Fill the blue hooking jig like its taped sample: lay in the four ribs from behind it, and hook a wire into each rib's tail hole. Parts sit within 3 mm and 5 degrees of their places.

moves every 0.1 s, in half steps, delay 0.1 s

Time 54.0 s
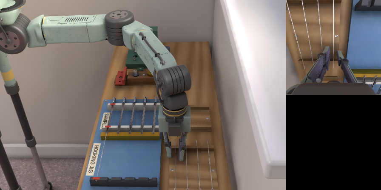C536 R507694442500600500400500507019e470634524

hold
hold
hold
hold
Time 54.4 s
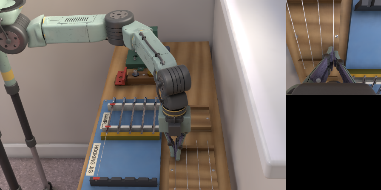C536 R507694442500600500400500507001e470634524

hold
hold
hold
R500498500
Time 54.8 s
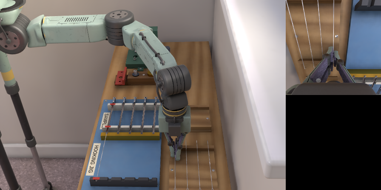C536 R507694442500600500400500507000e470634524

R500488500
R496474501
R480458504
R461452508e500470520
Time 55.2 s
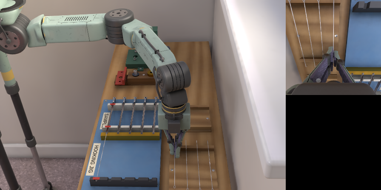C536 R506689442500600500400500507000e470632525

R433464513e501476535
R407484516e500486543
R398498518e500494541
R398502518e499496535
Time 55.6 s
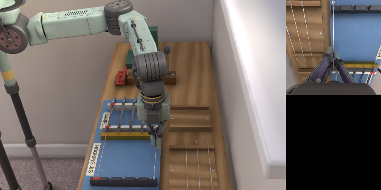C536 R489684445501600500400501507000e470629533

R401500517
R414502517
R431506513
R447510508
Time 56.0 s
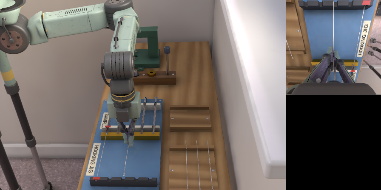C536 R471685448501600500400501507000e469629539

R466514504e500504502
R484516503e500504500
R496510501e500502500
hold
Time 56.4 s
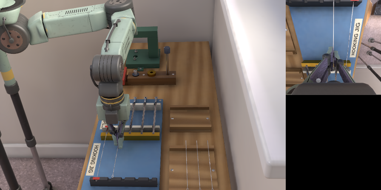C536 R466687449500600500400500507000e470629539

hold
hold
R498502500
R494502501
R490502500
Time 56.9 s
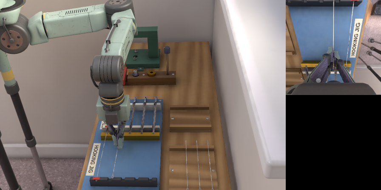C536 R466687449500600500400500507000e470630539

R490500500
R492502500
R494504501
R496506501
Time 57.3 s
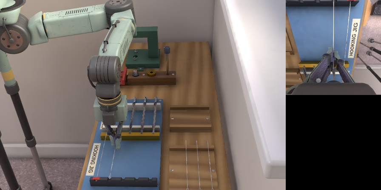C536 R464688449500600500400500507000e470630539

R498506500
R500508500
R500510500
R500508500
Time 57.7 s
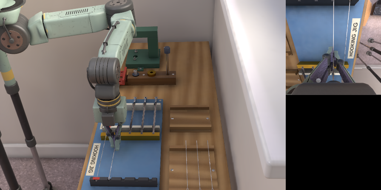C536 R464689449500600500400500507000e470631539

hold
hold
R500500500
R500500500500500500514
hold
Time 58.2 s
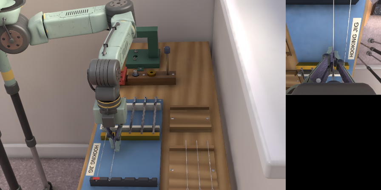C536 R464690449500600500400500507000e470631539

hold
hold
hold
hold
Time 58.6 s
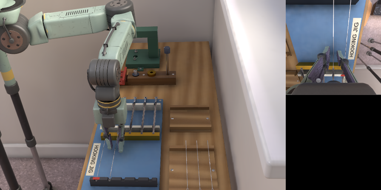C536 R464690449500600500400500507020e470631539

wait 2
R502486500
R512472498
R544470494e499482494
R575480490e500486488
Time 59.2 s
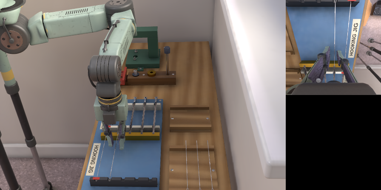C536 R468686448500600500400500507020e470629539

R599490485e501492482
R607498483
R611500483
R611502485
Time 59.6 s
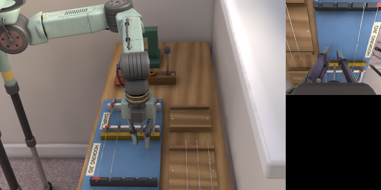C536 R489684445499600500400499507020e470629533

R609502485e501502451
R603504484e498498447
R587510487e497500452
R569518489
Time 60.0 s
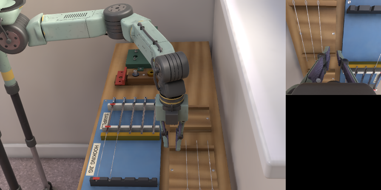C536 R509685442499600500400499507020e469630523

R542522494
R518522497
R506516499
hold
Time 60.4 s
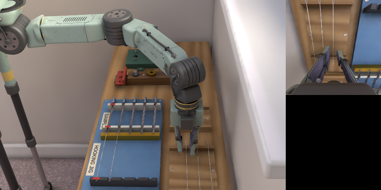C536 R515689441500600500400500507020e469632519

hold
hold
R500512498
R500522498
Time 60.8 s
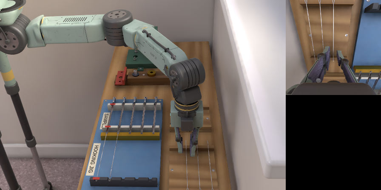C536 R515690441500600500400500507020e469632519

R500524498
R500516500
hold
hold
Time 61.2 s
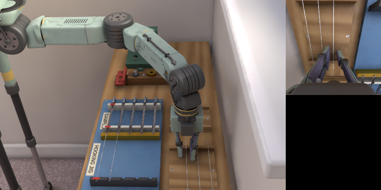C536 R515694441500600500400500507020e469634519

hold
R500500500500500500480
hold
hold
hold
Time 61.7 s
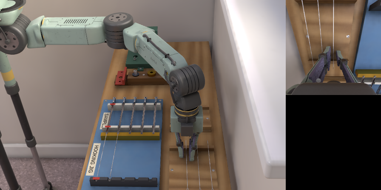C536 R515694441500600500400500507008e469635519

hold
hold
hold
hold
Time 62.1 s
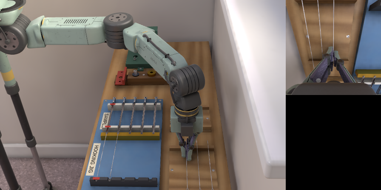C536 R515694441500600500400500507000e469635519

R500498500
R500488500
R496474501
R482458503
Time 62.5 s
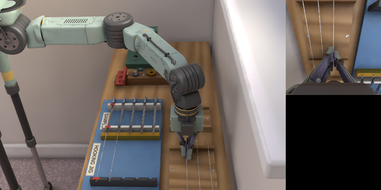C536 R515691441500600500400500507000e469634519

R462452505e502470522
R435464513e502474544
R409486515e502488555
R400498519e502496553
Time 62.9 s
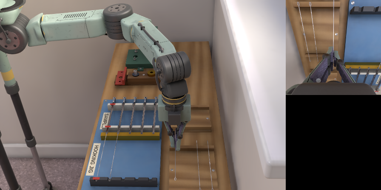C536 R502684443501600500400501507000e470629528

R399500517e500500545
R403500517e499502539
R413502515e499500527
R431506513e498498523
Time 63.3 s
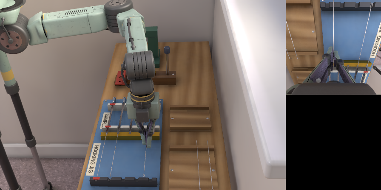C536 R483684447501600500400501507000e470629536

R447510508e499502516
R471514506
R484516501
hold
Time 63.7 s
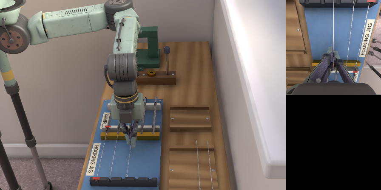C536 R476686448501600500400501507000e470629538

R498504500
hold
hold
hold
R496500499
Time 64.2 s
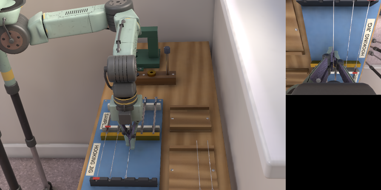C536 R475687448500600500400500507000e470630538

R492502500
R488502502
R490502502
R494504501
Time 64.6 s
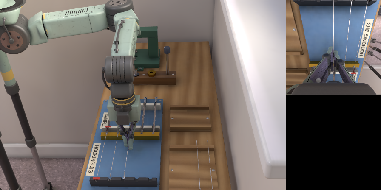C536 R473688448500600500400500507000e470630539

R498506500
R500508500
R500508500
R500510500
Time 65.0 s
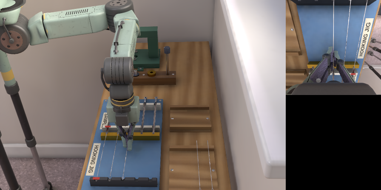C536 R473689448500600500400500507000e470631539

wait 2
R500500500
hold
R500500500500500500514
hold
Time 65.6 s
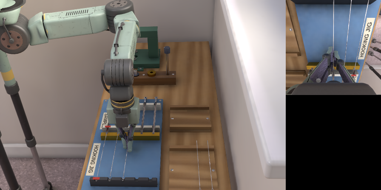C536 R473690448500600500400500507000e470631539

hold
hold
hold
hold
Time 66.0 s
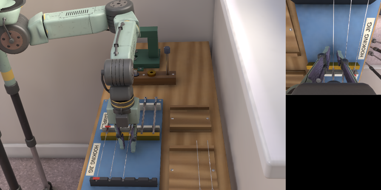C536 R473690448500600500400500507020e470631539

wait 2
R502486500
R510472498
R542470494
R573480488e500488480
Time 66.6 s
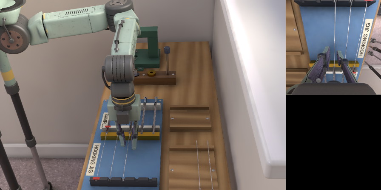C536 R475686448500600500400500507020e470630539

R597490485e501490471
R605496484e501496463
R611500485e501504455
R611502485e500504447
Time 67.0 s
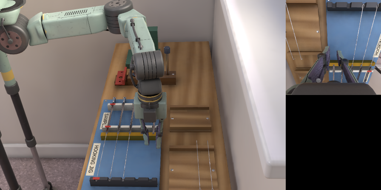C536 R497684445499600500400499507020e470629530

R609502483e498504437
R601504485e495504434
R585510488e494506438
R565520489e494512446
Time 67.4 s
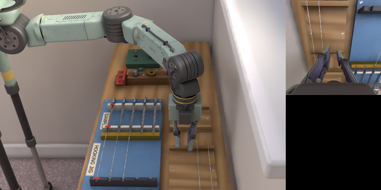C536 R517685442499600500400499507020e469630517

R541524492e495512464
R520524496
R506516499
hold
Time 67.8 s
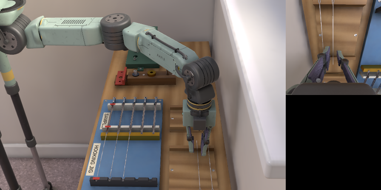C536 R523689441500600500400500507020e468632512

hold
hold
R500512500
R500522498
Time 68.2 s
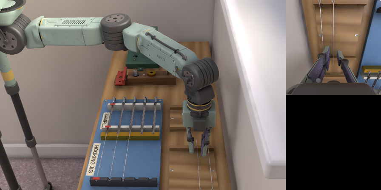C536 R523689441500600500400500507020e468632512

R500524498
R500516500
hold
hold
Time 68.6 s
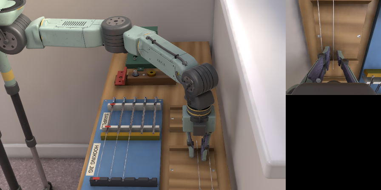C536 R523694441500600500400500507020e468635513

hold
R500500498500502500480
hold
R500500500500500500500
hold
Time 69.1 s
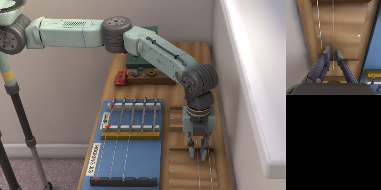C536 R523694440500600500400500508010e468635513

hold
hold
hold
hold
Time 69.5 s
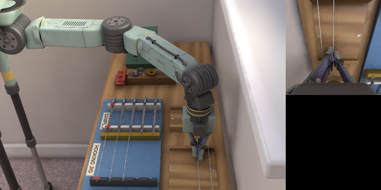C536 R523694441500600500400500508000e468635513

R500498500
R500486500
R494470501
R468456504
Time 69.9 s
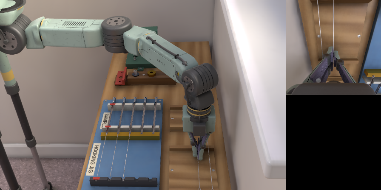C536 R523693441500600500400500508000e468634513

R439454510e508468551
R412468517
R392486521
R386500522
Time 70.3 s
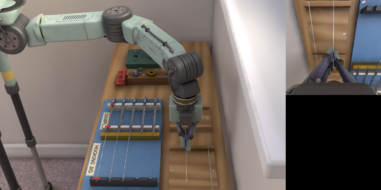C536 R512684442501600500400501508000e469629522

R392502521e500498555
R410504517e499496539
R429508514e499500527
R455514509
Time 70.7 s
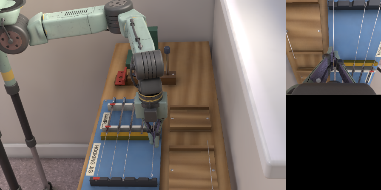C536 R491684446502600500400502508000e470629535

R476518505
R492512502
hold
hold
